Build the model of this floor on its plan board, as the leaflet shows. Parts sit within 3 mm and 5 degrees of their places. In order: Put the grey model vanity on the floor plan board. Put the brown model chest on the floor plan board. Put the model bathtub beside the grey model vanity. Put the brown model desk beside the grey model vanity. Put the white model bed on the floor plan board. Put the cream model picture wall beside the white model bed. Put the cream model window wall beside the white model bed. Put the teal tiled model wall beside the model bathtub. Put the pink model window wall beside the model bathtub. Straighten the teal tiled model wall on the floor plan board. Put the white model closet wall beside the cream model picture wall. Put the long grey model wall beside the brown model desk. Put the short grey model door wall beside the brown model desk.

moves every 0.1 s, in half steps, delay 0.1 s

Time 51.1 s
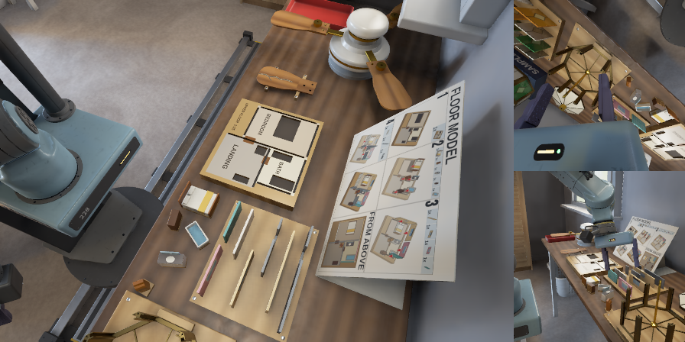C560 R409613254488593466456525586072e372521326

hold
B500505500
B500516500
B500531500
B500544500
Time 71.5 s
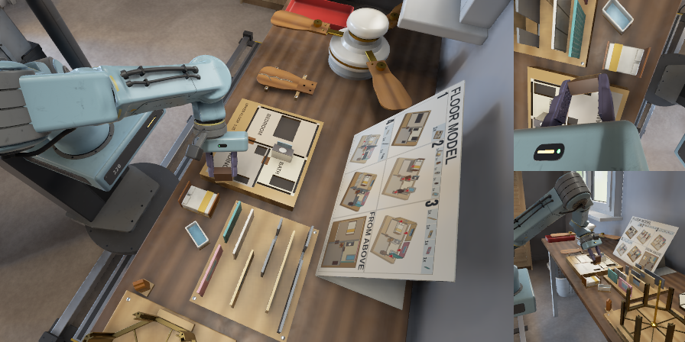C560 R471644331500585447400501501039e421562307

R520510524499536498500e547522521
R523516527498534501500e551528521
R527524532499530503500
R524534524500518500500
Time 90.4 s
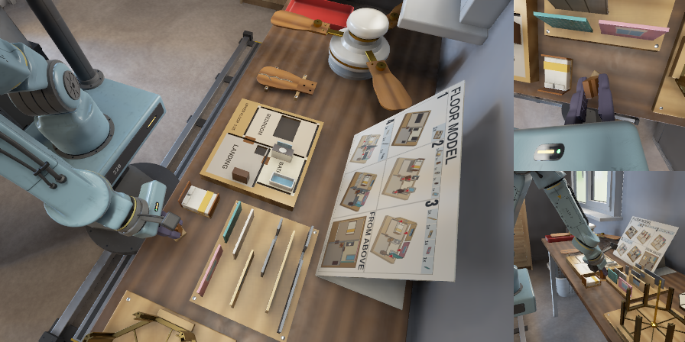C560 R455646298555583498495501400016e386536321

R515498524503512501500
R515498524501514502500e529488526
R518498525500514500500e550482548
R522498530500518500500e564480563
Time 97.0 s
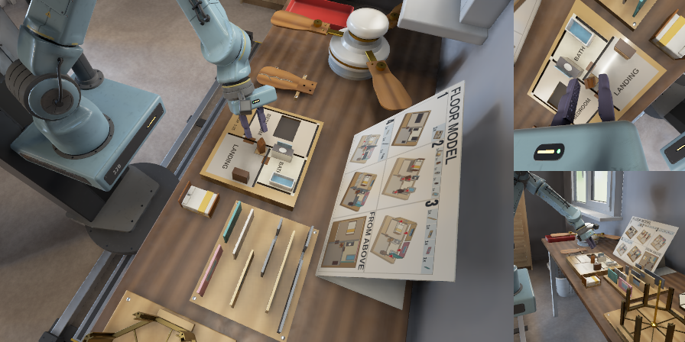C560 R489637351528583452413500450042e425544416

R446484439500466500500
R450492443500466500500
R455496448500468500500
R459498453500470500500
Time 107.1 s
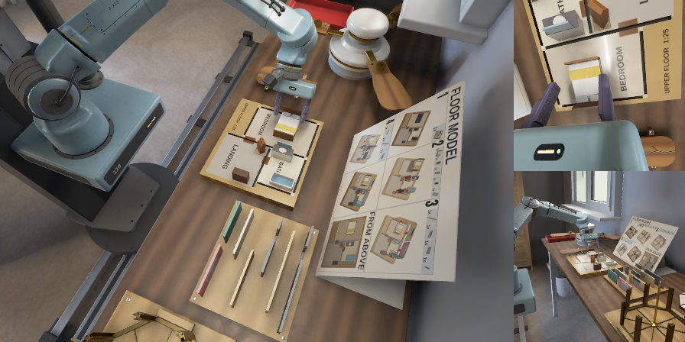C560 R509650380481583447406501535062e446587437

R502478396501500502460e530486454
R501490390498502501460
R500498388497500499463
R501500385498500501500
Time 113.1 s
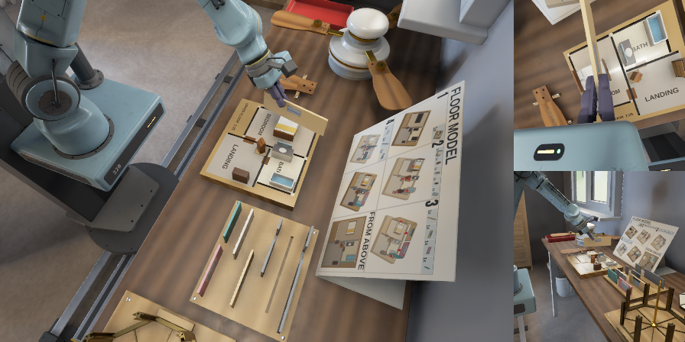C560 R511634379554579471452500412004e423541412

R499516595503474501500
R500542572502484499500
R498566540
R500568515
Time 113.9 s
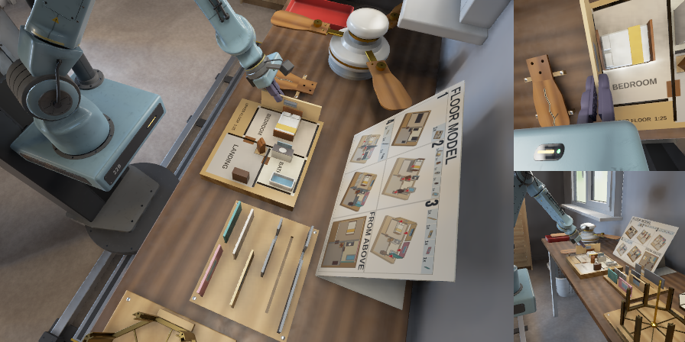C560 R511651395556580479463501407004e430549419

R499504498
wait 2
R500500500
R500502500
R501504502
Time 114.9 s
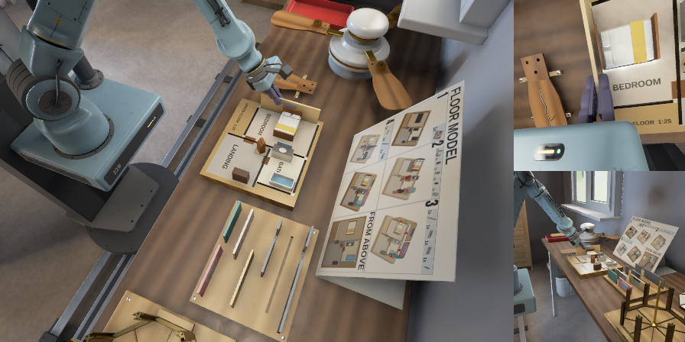C560 R511654395556580479463501407004e431551420

R500510500
R500510500
hold
hold
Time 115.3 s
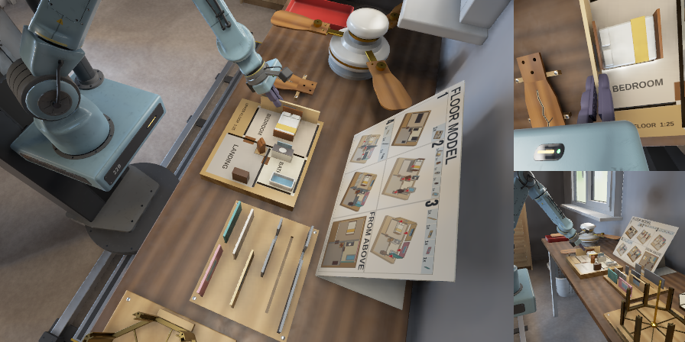C560 R511655395556580479463501407004e432552420

R501502502500500500510
R501502502500500500503
hold
hold
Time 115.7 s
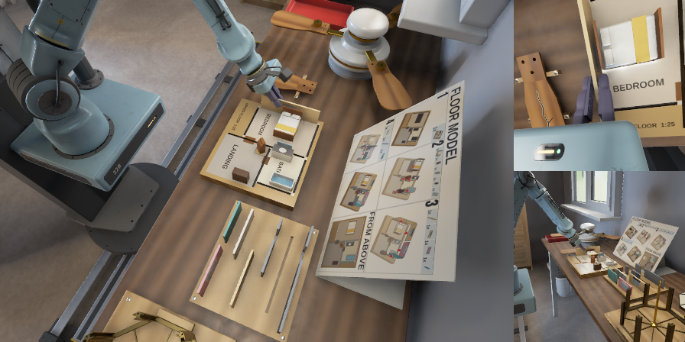C560 R511656395556580479463501407008e432552420

hold
hold
R499500498
hold
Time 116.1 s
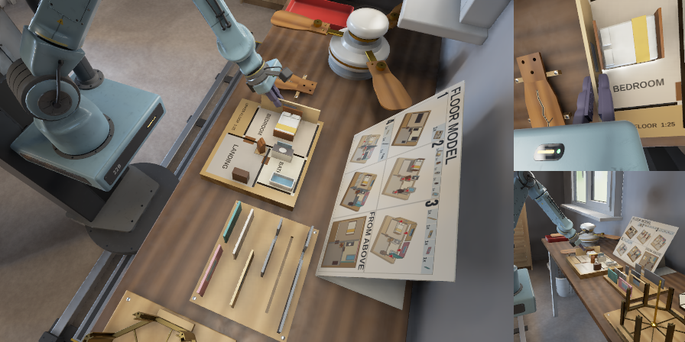C560 R511656395556580479463501407008e432552420

R498498496
R499484498
R499468498
R500446500
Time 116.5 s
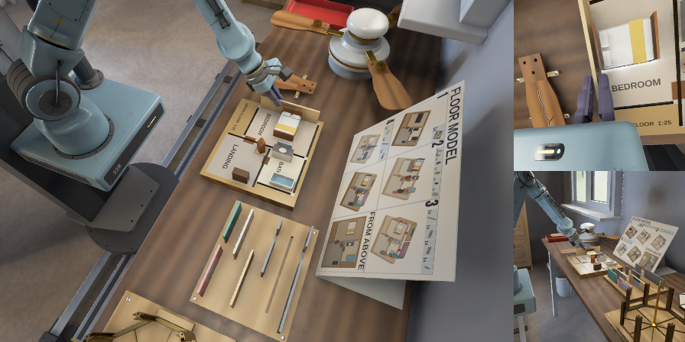C560 R511652395556580479463501407008e430550419

R499430494
R493430466500502500500
R487442433500508500506
R486464410500520500500
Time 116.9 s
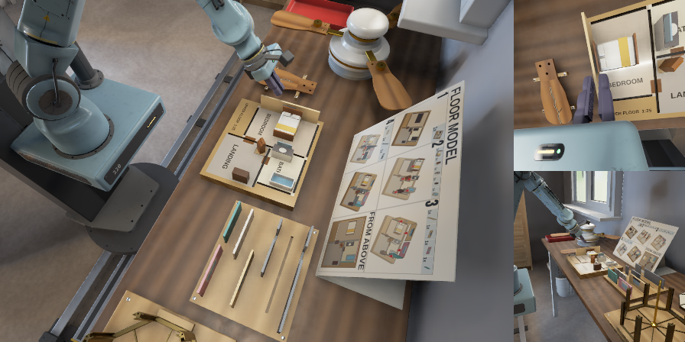C560 R509638387556580478461501408009e423541412

R482482403500530500500
R481494405500536500500
R481496410500538500500
R482498412498538501500e518518511
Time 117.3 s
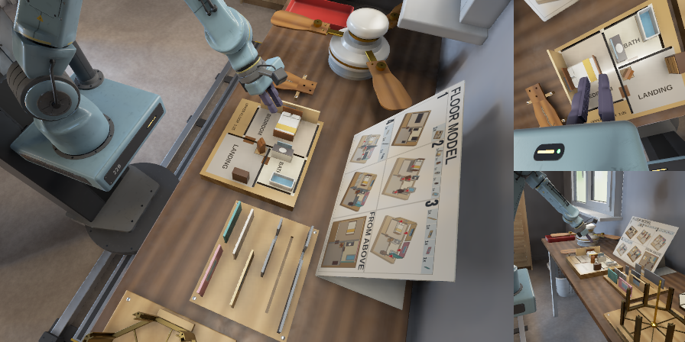C560 R506635369550580466442502418014e423540409

R483500413498538501500e523522512
R484498415500538500500e527520506
R483498413500538500500e532520499
R483500413500538500500e535522495
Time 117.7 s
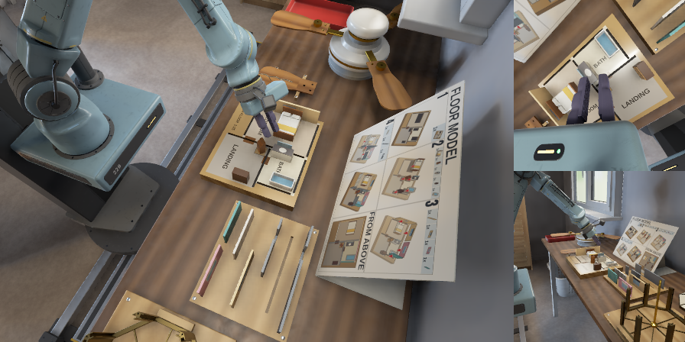C560 R501635348536580452419501441014e430544410

R481500414498538501500e535526491
R482500416498538501500e538526487
R482498416500538500500e541528484
R482498416500538500500e543530478
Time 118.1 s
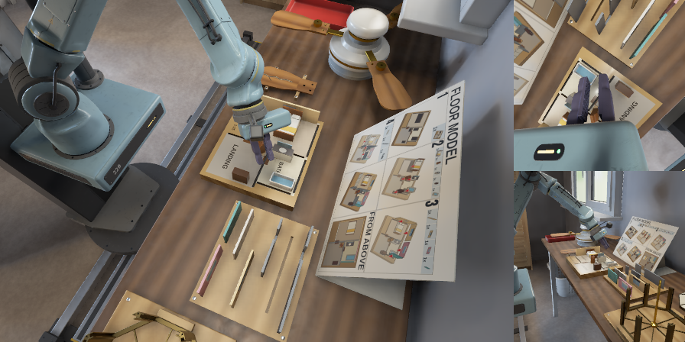C560 R497635329521580444406501466014e438550407

R482500416500538500500
R482500416498538501500
R482500416498538501500
R480500417500538500500
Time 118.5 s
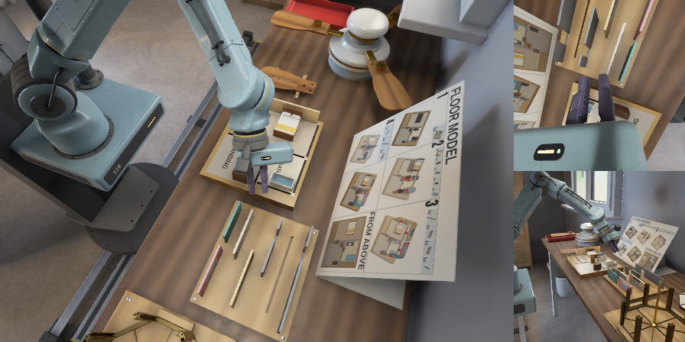C560 R493635311504580440400501495014e447557400

R480500417500538500500e546540455
R481504419500538500500e547546454
R483510418500536500500
R482522412498532501500
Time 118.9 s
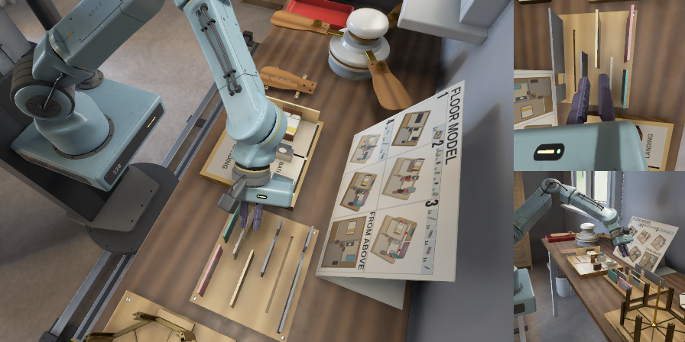C560 R489636293487580441403501523014e457566389

R481538410498528501500
R486554430500516500500e532552440
R491562456500506500500
R497554479
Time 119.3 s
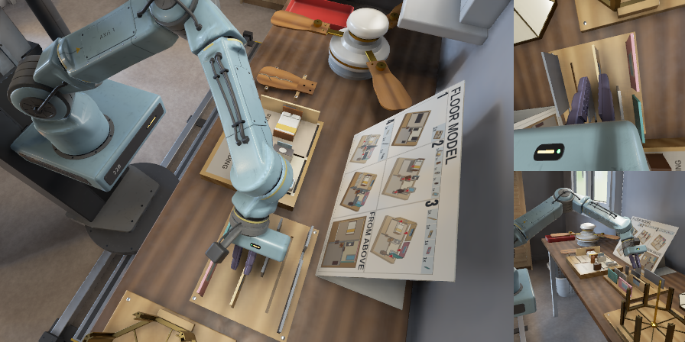C560 R485645279478580444407500536014e463574377

R499540494
R500520500
hold
hold
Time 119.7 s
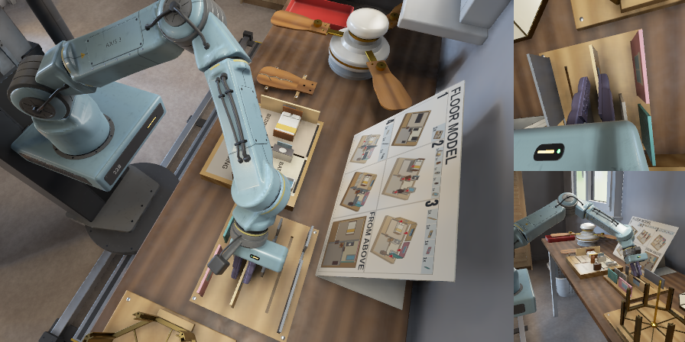C560 R485652277478579443407500536014e465580374

hold
R501510502
R503522501
R504532498
R504532498
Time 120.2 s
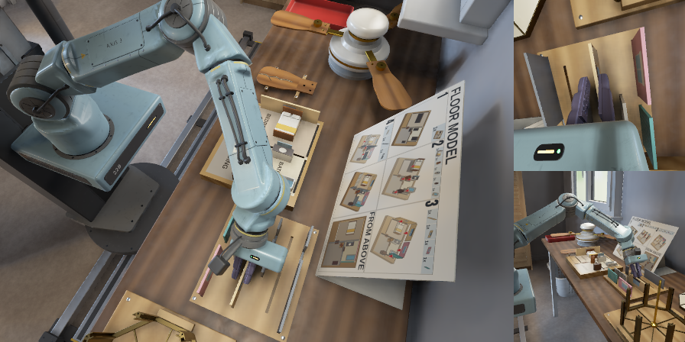C560 R485655277478579443407500536014e466582374

R504526498
R504516498499500498500
hold
hold
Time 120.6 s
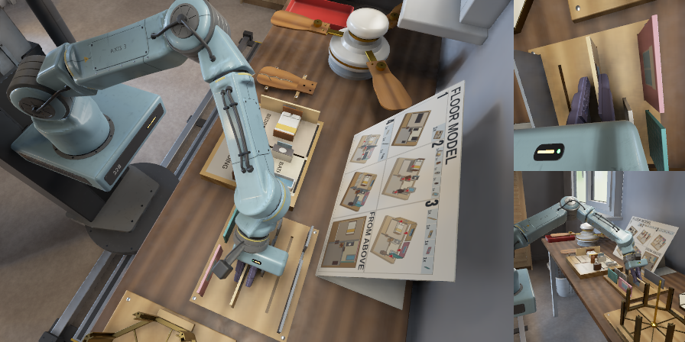C560 R486660277478579443407501536014e467584373

hold
R500500500502500499486
hold
R500500500500500500500
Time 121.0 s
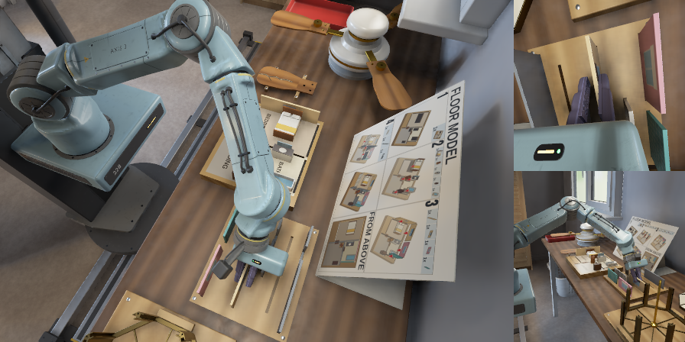C560 R486660277479580444407501536012e467584373

hold
hold
hold
R500494500
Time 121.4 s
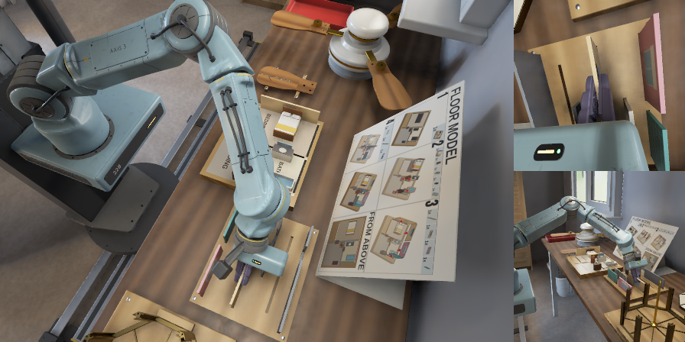C560 R486660277479580444407501536004e467584373

R500482500
R501464502e494484507
R502446504e490474511
R511434519e486468522
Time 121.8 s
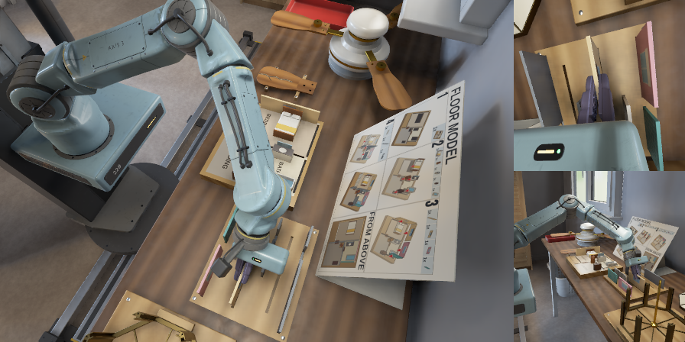C560 R486655277479580444407501536004e466582374

R522434545e485470540
R535446572e487480559
R541464587e490492566
R546480593e493504567
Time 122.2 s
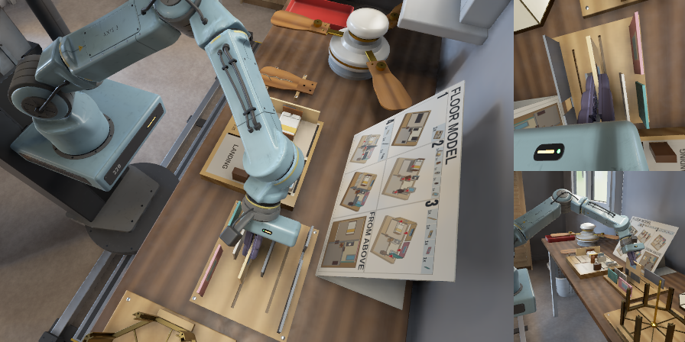C560 R493642291479580443407501536004e463575386

R548490597e494510564
R549498599e494514560
R548500597e494518555
R547500595e494520551
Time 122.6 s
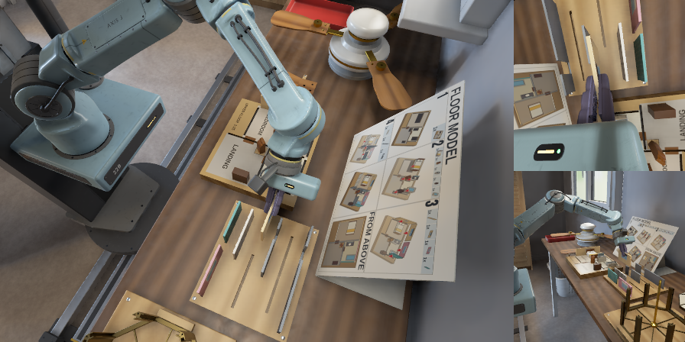C560 R504640312479580443407501536004e462578399

R548500597e495520546
R548500597e495520542
R548502597e497522537
R548502597e499524531
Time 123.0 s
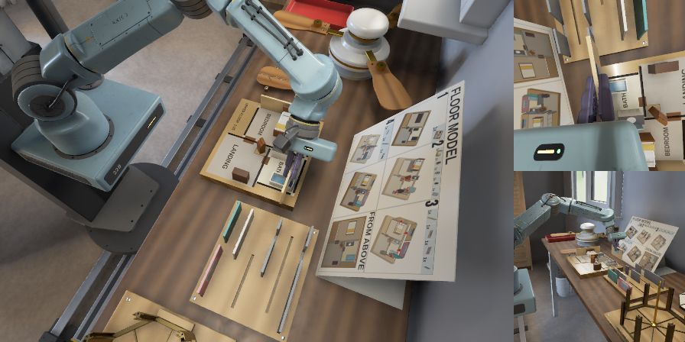C560 R513640330479580443407501536004e461582407

R548502597e500528529
R547504595
R547508595
R546518591
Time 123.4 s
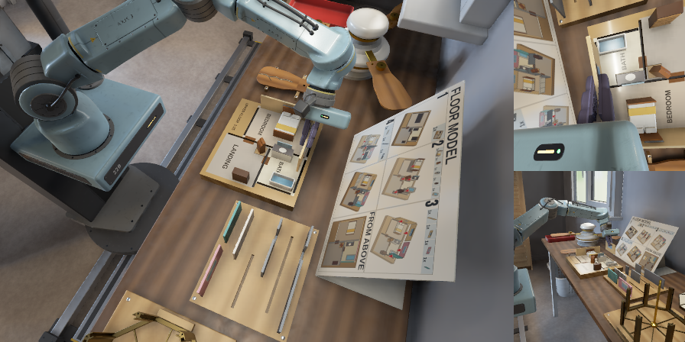C560 R525641354479580443407501536004e461589413

R540530583
R530536561e514546502
R518540536e512540501
R508536514e509528500
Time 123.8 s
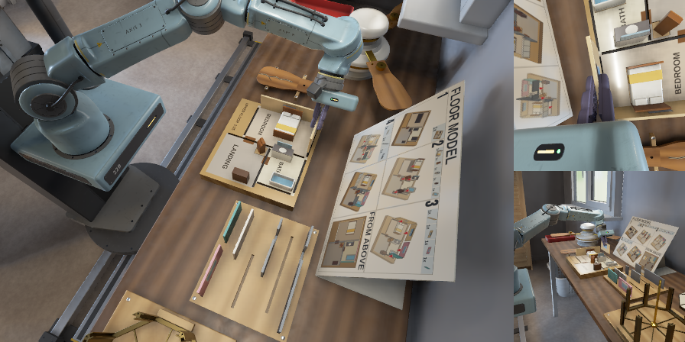C560 R532648368478580443407501536004e464598414

R503528503
R500520500
hold
hold
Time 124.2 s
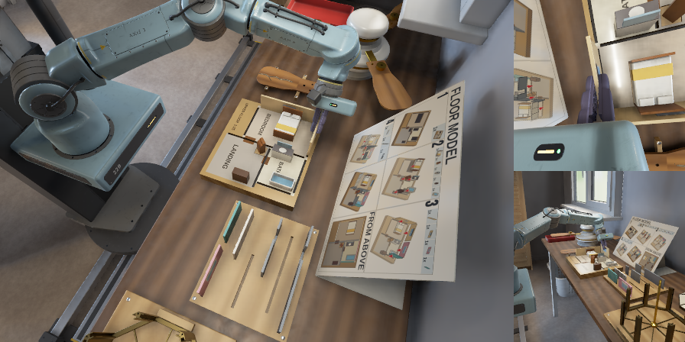C560 R532653368478580444407501536004e464601414

hold
hold
R499504498
R499508498499500503500
R500510500
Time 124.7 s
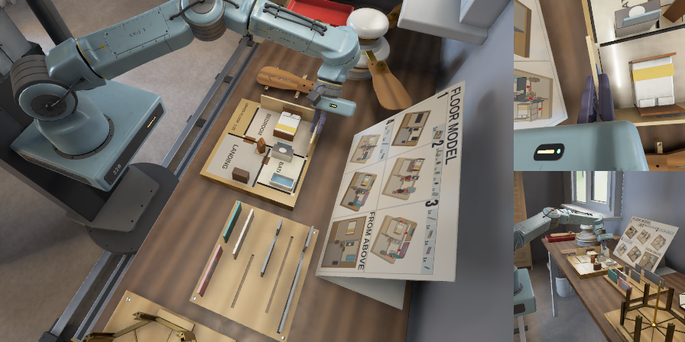C560 R532653368478580444407501536004e464601414

R500510500
R500508500
R500510500
R500510500
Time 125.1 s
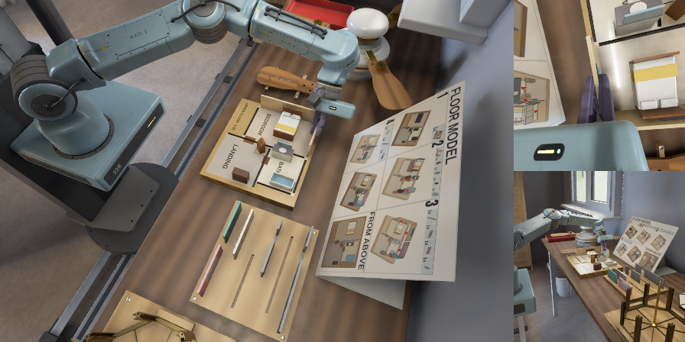C560 R532656368478579443407500536004e465602414

R500508500
hold
hold
R500500500
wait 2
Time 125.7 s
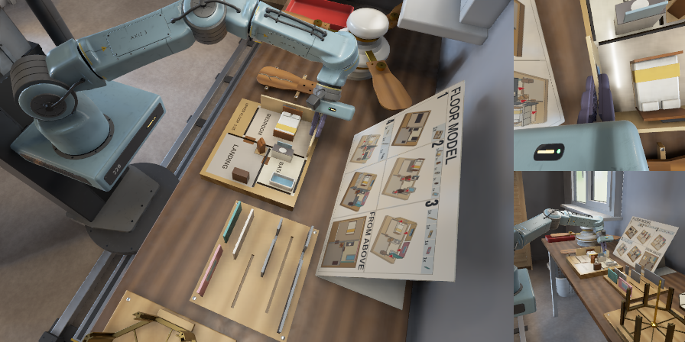C560 R532656368478579443407500536004e465603414

hold
R500500500500500500510
R500500500500500500503
hold
hold
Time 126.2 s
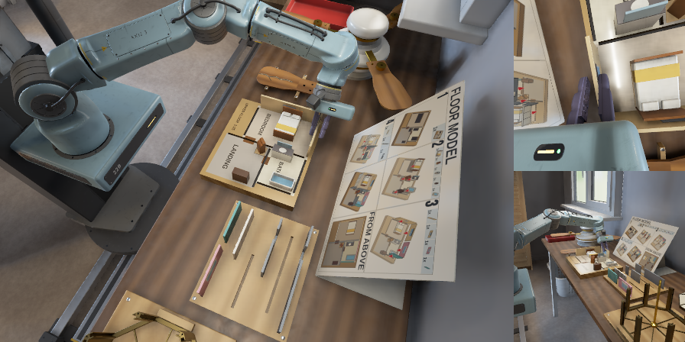C560 R532656368478579443407500536015e465603414

hold
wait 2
R498502501
R496498502
R498482501
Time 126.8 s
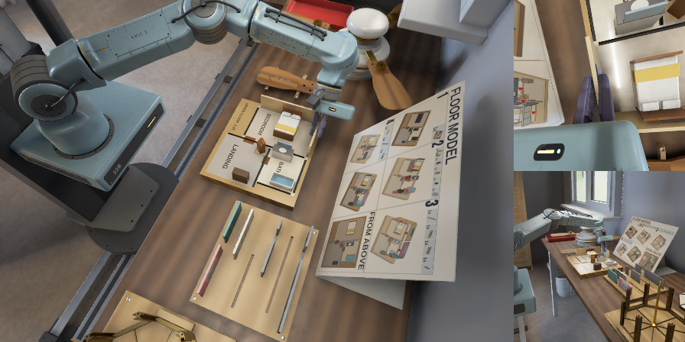C560 R532656368478579443407500536008e465603414

R500462500
R500440500
R496424495
R485420482
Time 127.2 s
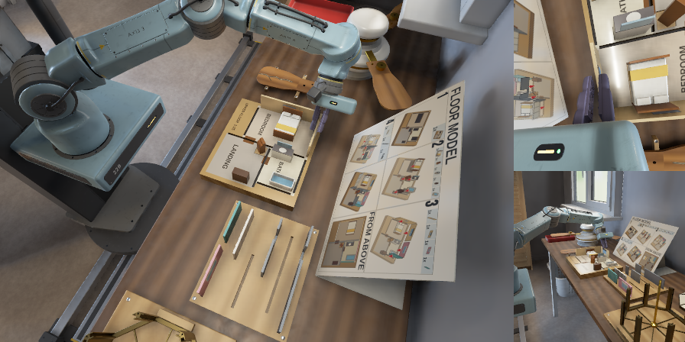C560 R532649368478579443407500536008e464598414

R468432464502502499506e479446507
R450460442e471450519
R436488426
R428498418
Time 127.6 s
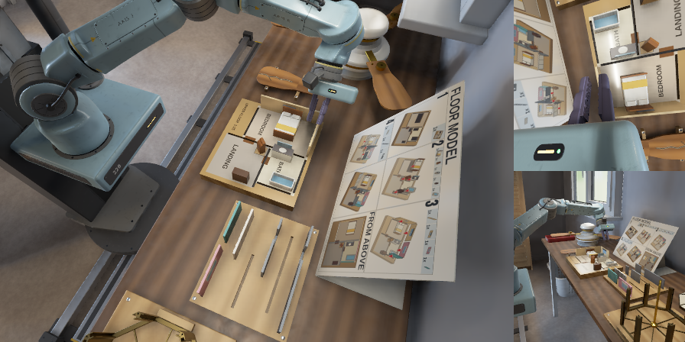C560 R523635359478580444407500537014e458584416

R425498417502500499500
R428500418e480458496
R426500415502498499500e484464490
R428500418e488464483
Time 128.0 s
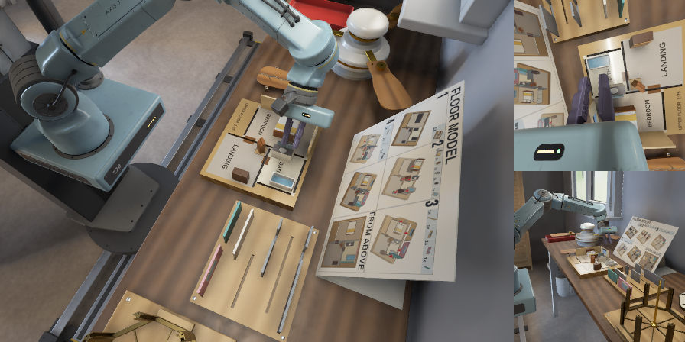C560 R507635341478581445407500537014e454574415

R426500415502500499500e490464474
R427506416e494468468
R428516418e499474463
R432526421502500499500e505480458
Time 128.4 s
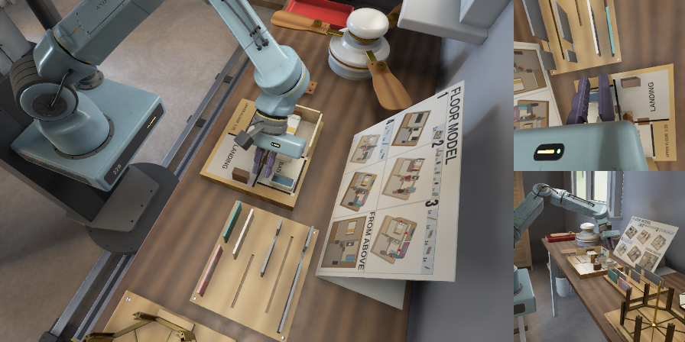C560 R493635325479581446407500537014e452569410

R439542429
R455558448
R473564470
R488552488
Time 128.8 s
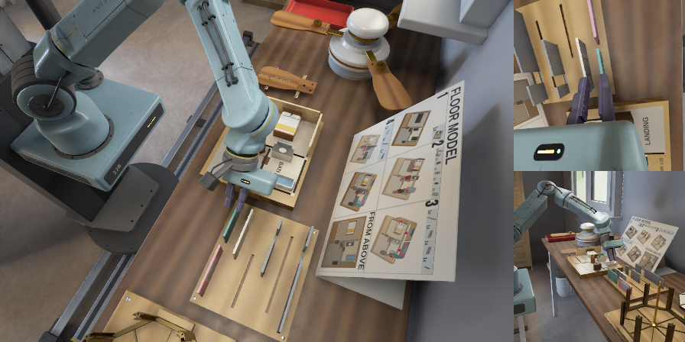C560 R480644310479582447407500537014e455567401

R496534495
R500516500
hold
hold
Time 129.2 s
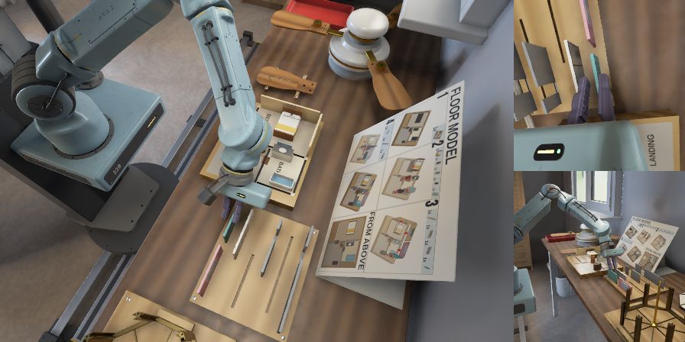C560 R478652308479582447407500537014e457570399

hold
R500512500
R502524499e510518502
R504530498e513522501
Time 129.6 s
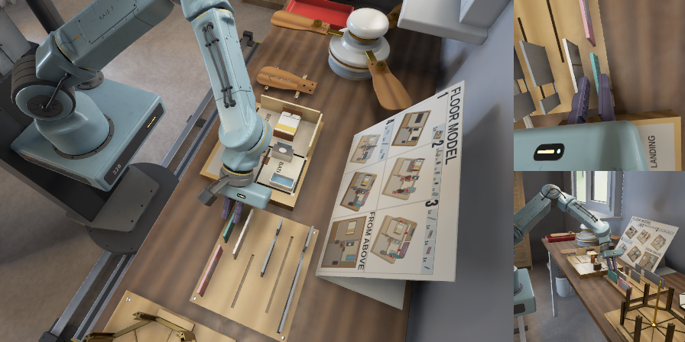C560 R479654308479582447407500537014e458571399

R504530498e513520499
R504524498
R504516498
R502508499
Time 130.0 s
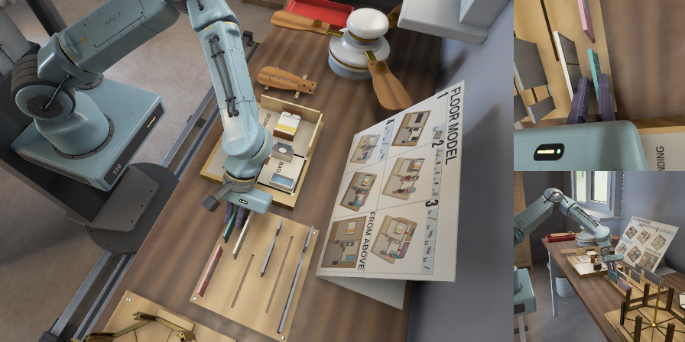C560 R479660308479582447407500537014e460575399

hold
hold
R500500500500498500486
hold
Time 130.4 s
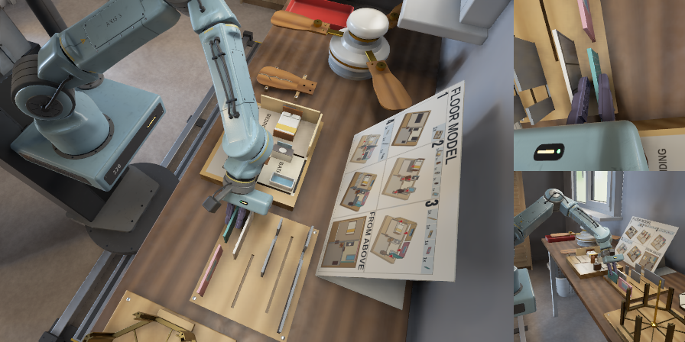C560 R480660308479582447407500536014e461576398

hold
hold
hold
hold
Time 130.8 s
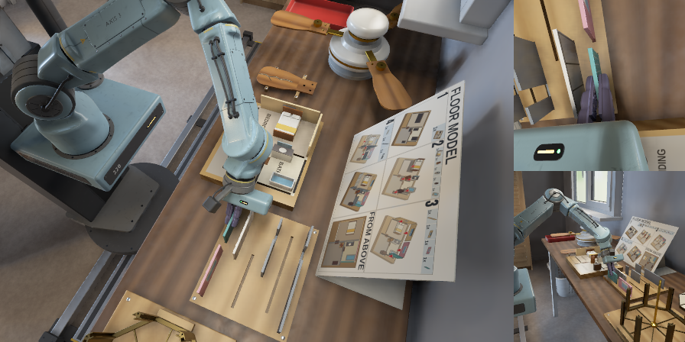C560 R480660308480582447407500536004e461575398

R500498500
R500486500
R500470500
R501452502
R503438503
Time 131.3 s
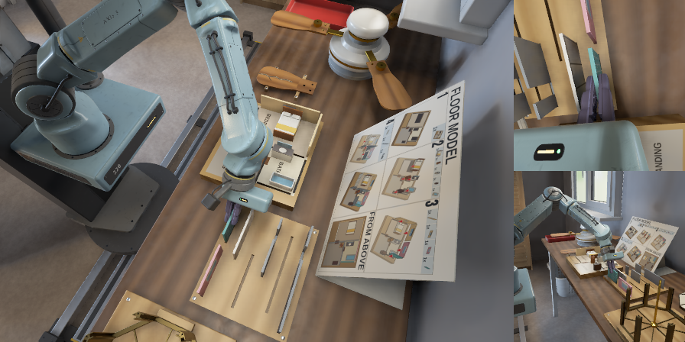C560 R480654308480582446407500536004e458572399

R510438508500488500500e473462512
R520448515500474500500e467460515
R523464516500466500500
R520478515500464500500
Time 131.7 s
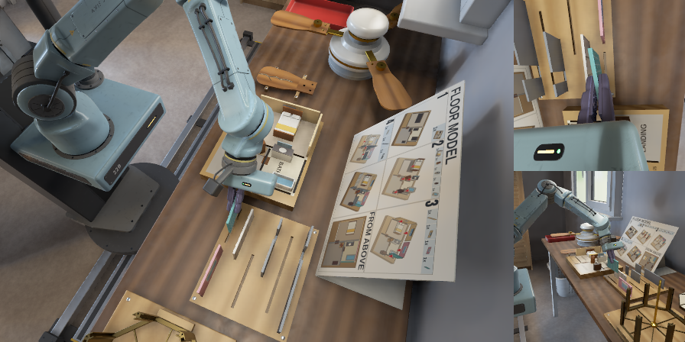C560 R483643311489582444402500520004e452563401

R520486515500462500500
R522490514499460498500
R523492516499460498500
R522494519500462500500
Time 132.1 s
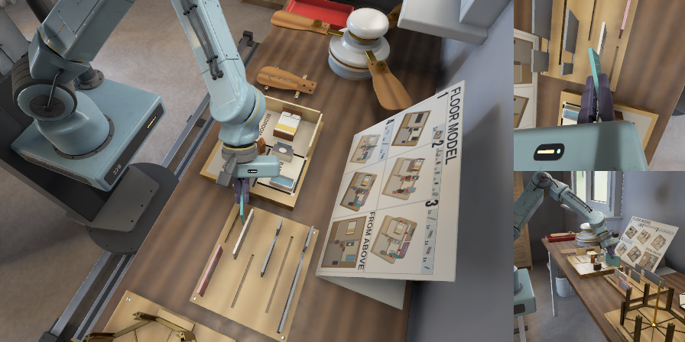C560 R488641314506582443400501491004e445554399

R522496519500462500500
R523496516500462500500
R522498519500462500500
R522500521502462499500
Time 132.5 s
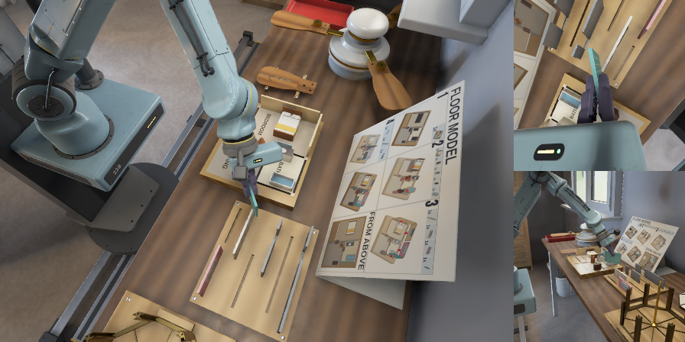C560 R492640317519582446406500467004e441549395

R522500521502462499500
R522500519500462500500
R522502521500460500500
R522504519500462500500
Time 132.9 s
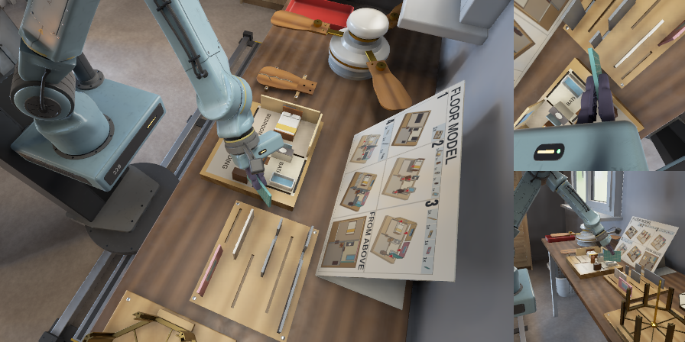C560 R498640323536582455422500438004e435541384

R520504520502462499500
R521506521502462499500
R520506520500462500500
R520512520500462500500
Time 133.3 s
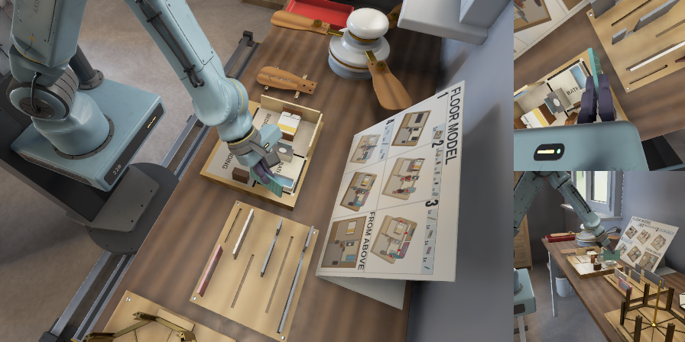C560 R502641326546582466440501420004e432539375

R520516520500462500500
R520524520500466500500
R516534517503480501500e519516474
R510540513502492499500e531522497
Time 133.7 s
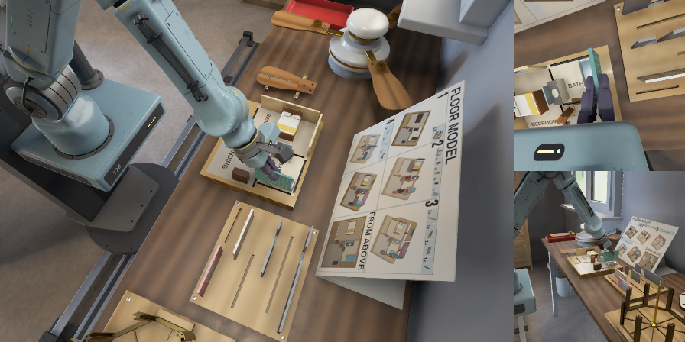C560 R506645331553582478462500408004e431539362

R506540508e531522506
R503532501e523518507
R499514498
hold
